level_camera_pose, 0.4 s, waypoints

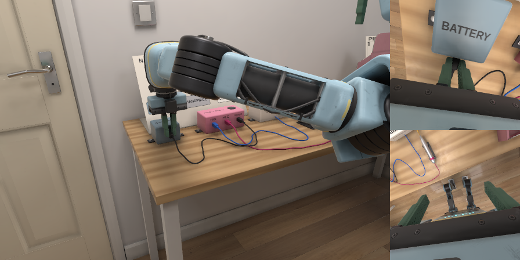R 532 2 792, 0 100 0, 98 0 22, 110. L -95 305 736, 0 100 -1, 92 0 39, 13. Base. Camera 1132, -2 38 92, 100 5 0
R633501448500600500598500522110 L476576434500600499592500539013 B500500500

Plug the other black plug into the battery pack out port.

L475576436500600500592500539000
